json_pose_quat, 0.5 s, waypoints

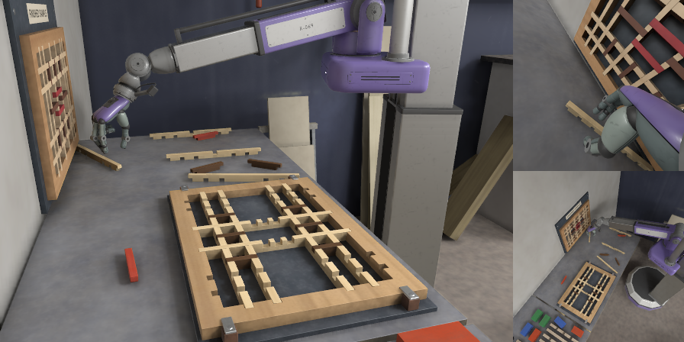R 748 352 853, 0 0 -100, 66 75 0, 41, tips 15 17 122, 23 74 123, 6 70 123, -8 31 78, -18 32 70. Base. Camera 293 1492 1202, 5 -94 -34, -100 -5 0
{"arm": {"position": [0.748, 0.352, 0.853], "rotation": [0.001, -0.353, -0.936, 0.000], "gripper": 0.041, "thumb": [0.015, 0.017, 0.122], "index": [0.023, 0.074, 0.123], "middle": [0.006, 0.070, 0.123], "ring": [-0.008, 0.031, 0.078], "little": [-0.018, 0.032, 0.070]}, "base": [0.000, 0.000, 0.000]}

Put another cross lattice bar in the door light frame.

{"arm": {"position": [0.773, 0.340, 0.847], "rotation": [0.002, -0.344, -0.939, 0.002], "gripper": 0.024, "thumb": [0.015, 0.028, 0.123], "index": [0.023, 0.067, 0.123], "middle": [0.006, 0.067, 0.123], "little": [-0.018, 0.032, 0.071]}}
